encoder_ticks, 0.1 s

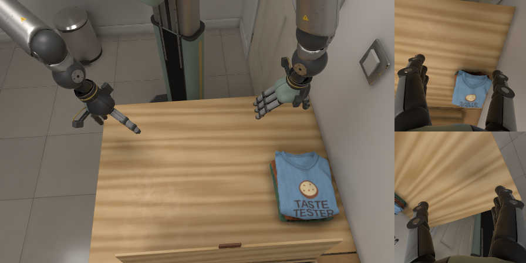R joints 92 -3 -107 91 -57 7 -90, 411 166 174, -11 26 -96, 6 -96 -27, 126, tips 0 -75 145, 23 74 147, 0 75 147, -23 74 147. L joints -14 140 -79 128 3 14 48, 100 571 211, -7 -5 -100, -62 78 0, 126, tips 0 76 145, 23 -75 147, 0 -74 147, -23 -74 147. Torso joints 858. Base. Camera 616 627 925, -37 -28 -88, -57 82 -2
3095,2016,830,3082,1399,2127,1028,126,0,-75,145,23,74,147,0,75,147,-23,74,147,1889,3641,1150,3508,2086,2204,2590,126,0,76,145,23,-75,147,0,-74,147,-23,-74,147,858,0,0,2048

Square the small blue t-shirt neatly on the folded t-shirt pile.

done
